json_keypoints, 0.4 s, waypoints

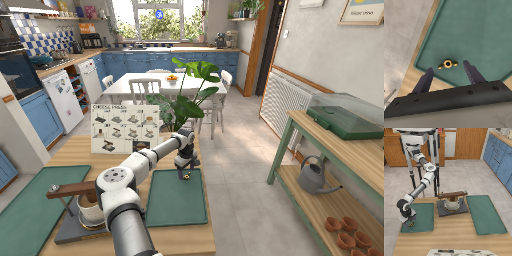R 849 116 48, 0 0 -100, -83 56 0, 72. Base. Camera 259 12 692, 84 11 -53, 13 -99 0
{"arm": {"points": [848.3, 115.9, 168.3, 886.7, 89.5, 48.5, 810.4, 141.7, 48.2]}, "base": [0.0, 0.0, 0.000]}

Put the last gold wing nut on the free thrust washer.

{"arm": {"points": [848.0, 115.7, 149.2, 886.6, 89.5, 29.4, 810.3, 141.5, 29.0]}}
